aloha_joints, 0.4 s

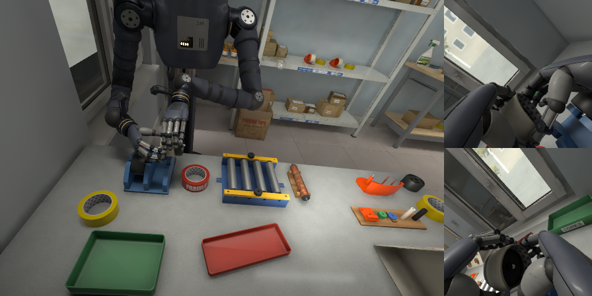R joints -17 13 5 112 85 -39 13, 461 -148 177, 28 95 -15, 96 -28 0, 79, tips 15 1 125, 21 95 126, 4 95 125, -12 91 122, -27 90 109. L joints 42 5 -79 108 -12 -84 57, 465 -127 185, 41 -2 -91, -82 41 -39, 78, tips 16 -1 125, 21 -95 125, 4 -94 125, -12 -89 122, -27 -90 109. Torso joints 715. Base. Camera 1033 -193 628, -72 32 -62, 30 94 14
[0.731, 0.093, -1.382, 1.878, -0.217, -1.458, 1.000, 0.82, 0.016, -0.001, 0.125, 0.021, -0.095, 0.125, 0.004, -0.094, 0.125, -0.012, -0.089, 0.122, -0.027, -0.090, 0.109, -0.296, 0.220, 0.096, 1.953, 1.483, -0.675, 0.226, 0.82, 0.015, 0.001, 0.125, 0.021, 0.095, 0.126, 0.004, 0.095, 0.125, -0.012, 0.091, 0.122, -0.027, 0.090, 0.109, 0.715, 0.000, 0.000, 0.000]

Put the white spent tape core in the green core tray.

[0.730, 0.094, -1.383, 1.880, -0.218, -1.459, 1.000, 0.66, 0.015, -0.008, 0.125, 0.022, -0.089, 0.126, 0.004, -0.093, 0.125, -0.012, -0.089, 0.122, -0.027, -0.091, 0.109, -0.296, 0.220, 0.096, 1.954, 1.483, -0.675, 0.226, 0.65, 0.015, 0.012, 0.125, 0.020, 0.088, 0.126, 0.004, 0.092, 0.125, -0.012, 0.091, 0.122, -0.027, 0.092, 0.109, 0.715, 0.000, 0.000, 0.000]
